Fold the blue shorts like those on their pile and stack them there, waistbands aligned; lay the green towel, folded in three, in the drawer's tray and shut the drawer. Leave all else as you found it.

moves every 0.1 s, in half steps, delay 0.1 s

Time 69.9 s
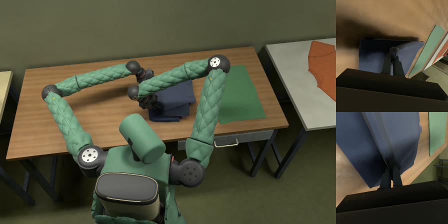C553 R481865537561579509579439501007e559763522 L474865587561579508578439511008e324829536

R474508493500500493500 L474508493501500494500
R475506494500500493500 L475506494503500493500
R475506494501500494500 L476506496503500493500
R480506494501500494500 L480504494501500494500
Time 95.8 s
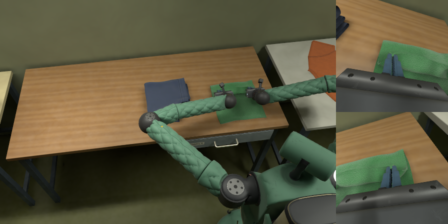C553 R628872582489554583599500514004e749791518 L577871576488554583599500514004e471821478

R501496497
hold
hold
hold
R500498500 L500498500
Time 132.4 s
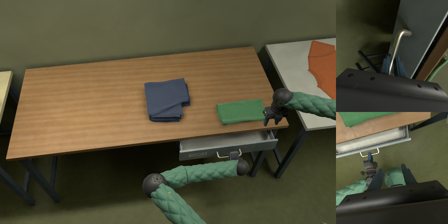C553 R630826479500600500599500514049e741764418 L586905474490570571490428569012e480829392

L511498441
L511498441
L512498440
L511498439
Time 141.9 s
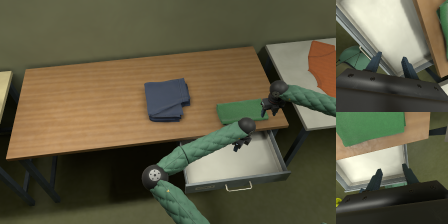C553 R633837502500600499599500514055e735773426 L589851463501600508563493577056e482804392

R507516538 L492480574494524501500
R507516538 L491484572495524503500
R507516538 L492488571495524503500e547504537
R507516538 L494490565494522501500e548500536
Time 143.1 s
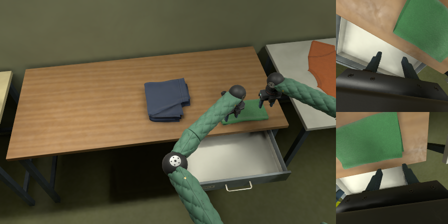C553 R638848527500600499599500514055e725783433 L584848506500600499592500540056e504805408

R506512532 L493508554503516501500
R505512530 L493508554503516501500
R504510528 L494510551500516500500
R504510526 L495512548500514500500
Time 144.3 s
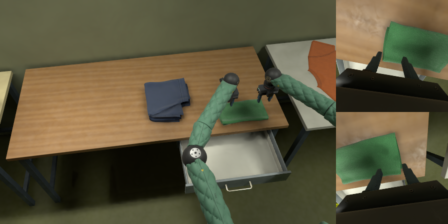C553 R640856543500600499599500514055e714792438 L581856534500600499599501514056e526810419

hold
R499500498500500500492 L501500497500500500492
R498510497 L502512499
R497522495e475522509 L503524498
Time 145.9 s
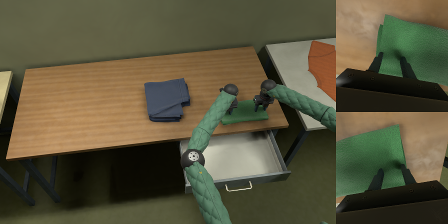C553 R639877541500600500599500514047e716801440 L584877534500600500599500513048e525821420

hold
hold
R499498498 L499500498
R499502498 L501502497
R501504497 L500504496
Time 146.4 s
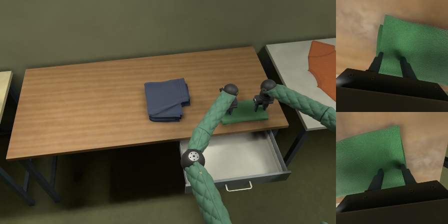C553 R639877541500600500599500514047e715801440 L583877534500600500599500513048e525821420

R501506497 L499506498
R501506497 L499506498
R499506498
hold
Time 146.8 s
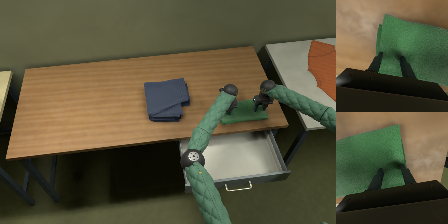C553 R639878541500600500599500514047e715802441 L584878534500600500599500513048e525822420

L499504498
R501504497 L499506498
R501506497
hold
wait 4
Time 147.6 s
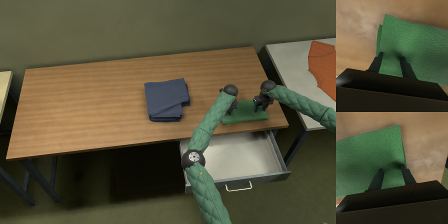C553 R639879541500600500599500514047e715802441 L584878534500600500599500513048e525822420

R499504498500500500496 L499504498501500502496
R498504497 L501504497
R498506497500500500490 L502504496502500499492
R496506498 L503506498
R495504496500500500496 L502506499500500500497
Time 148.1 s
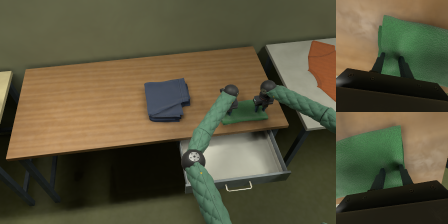C553 R638879541500600500599500514038e715802441 L584878534500600500599500513038e525822420

R495504496 L503504498
R495506496500500500494 L503504498500500500493
L506506499
R495506496499500498496 L503506498500500500496
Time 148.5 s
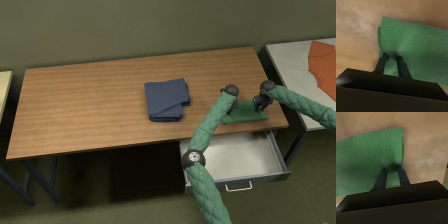C553 R637879541499600500599501514029e715802441 L585878534500600501599500513029e526822420

R495506496 L505504497
R495506496500500500494 L503504498500500500494
R493504497 L506506499
R495506496500500500490 L503506498500500500490
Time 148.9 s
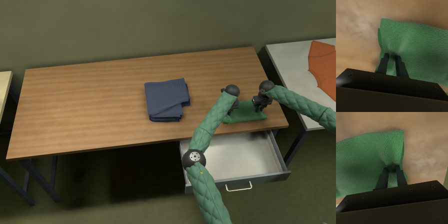C553 R637879541500600500599500514021e714802441 L586878534500600501599500513021e526822421

R492506495499500498490 L506504499500500500490
R495506496499500498493 L506504499500500500493
R492506495500500500493 L506506499500500500493
R495506496500500500495 L501506497498500501495
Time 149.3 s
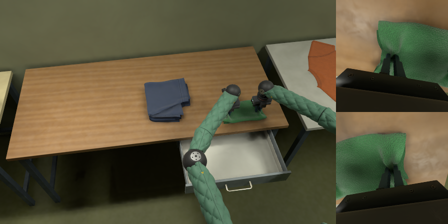C553 R635879541500600500599500514011e713803441 L587878534500600501599500513011e527822421

R498506497500500500495 L501504497498500501495
R498506497500500500495 L501504497500500500495
hold
hold
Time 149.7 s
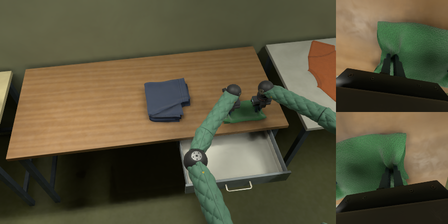C553 R635879541500600500599500514009e713803441 L587878534499600500599501513009e528822421

R500496496 L500496496
R500486496 L500486496
R500476493 L499476494
R500466493 L499466494
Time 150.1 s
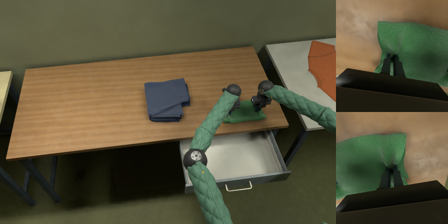C553 R635878541500600500599500514009e713802441 L588878534500600500599500513009e528821421

R500458493 L499460491499498498500
R501458494 L500458493
R503460493499500498500 L499462494
R501462494 L500462496
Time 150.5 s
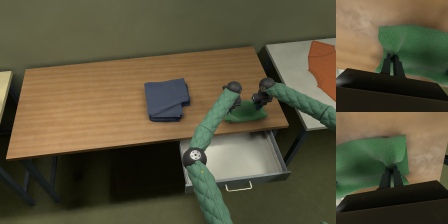C553 R635871540500600500599500514009e714798440 L588871533500600500599500514009e527818421

R500462496 L499462494
R501464494 L499464494
R501466494 L499468494
R501472494 L500474496
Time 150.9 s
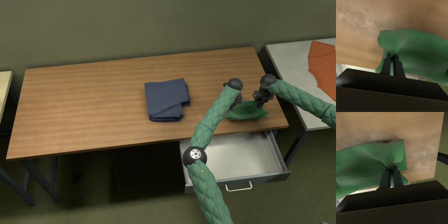C553 R635864539500600500599500514009e714795439 L588864533500600500599500514009e527815420

R501484497 L500482496
hold
hold
hold
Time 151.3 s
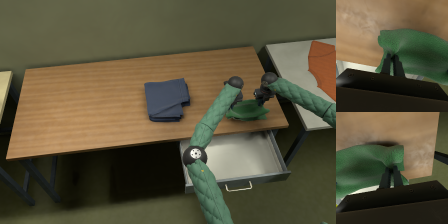C553 R635861539500600500599500514009e714794439 L588860532500600500599500514009e527813420

hold
hold
R500496496 L498496497
R500496496 L496496498
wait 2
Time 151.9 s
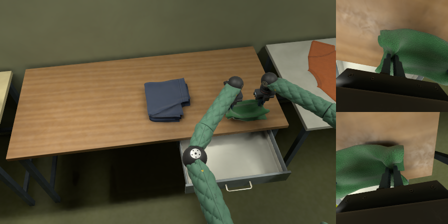C553 R635861539500600500599500514009e715794439 L588860532500600500599500514009e527813420

hold
R501482497 L500484496
R501470497e471502506 L500472496
R500462496 L498462497
R500462496 L498462497
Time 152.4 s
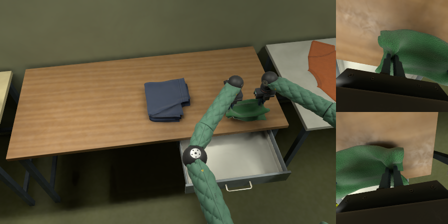C553 R635858539500600500599500514009e715792438 L588858532500600500599500514009e527812420

R501462497 L498464497
R499462498 L500464496
R501462497 L500462496
R500460496 L500458496
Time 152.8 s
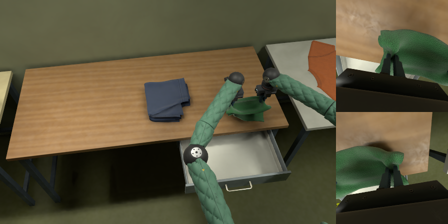C553 R635852539500600500599500514009e714789438 L587852532500600500599500514009e528808420

R500458496 L500460496
R500460496 L499460494
R500460496 L499460494
R499458494 L500458496
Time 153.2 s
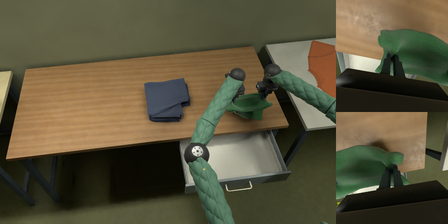C553 R635843538500600500599500514009e713786437 L587843532500600500599500514009e529805419

R499456494 L499458494
R500458493 L497458492
R499460491e471496502 L496458490
R500458488 L498458489
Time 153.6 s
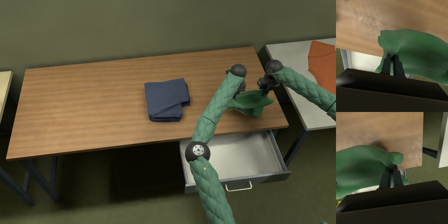C553 R635836538500600500599500514009e713783436 L587836531500600500599500514009e529801419

R498452482 L497454480
R498450475 L496452474
R496454467 L493452467
R494458464 L493458462
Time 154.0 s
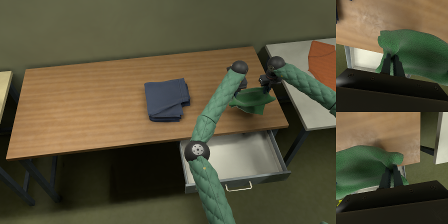C553 R635828536500600500599500514009e713778434 L587828529500600500599500514009e528796417

R493470462 L492470460
R494480461 L492482460
R493490459 L492492460
R492494458 L491496459
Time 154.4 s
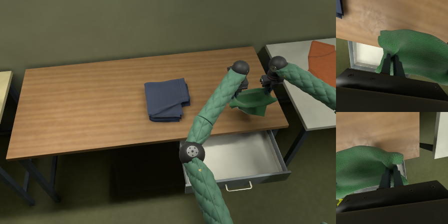C553 R634821527500600500599500514009e717774431 L586821521500600500599500514009e521794414

R491496456e502500499 L490496457
R489496453500498500500e502498499 L487496454
R488496451 L485498450
R487498449 L486498447
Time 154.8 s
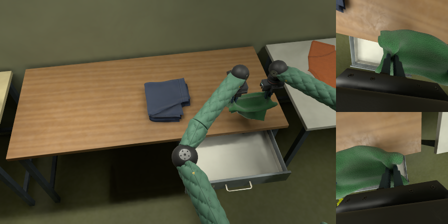C553 R632820519500600500599500514009e722771429 L584820512500600500599500514009e513794410

R487498449 L486498447e469504484
R486498447 L486498447
R487498445 L485496446
R487498445 L485498446
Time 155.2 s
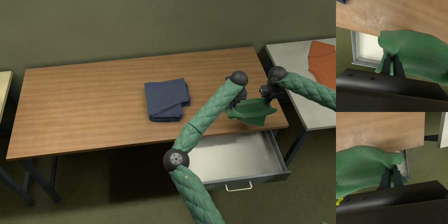C553 R629820509500600500599500514009e727769426 L581820502500600500599500514009e504794405

R485496446e499496498 L485498446
R486496447 L485498446
R488498446 L485498446
R488500446 L488498446
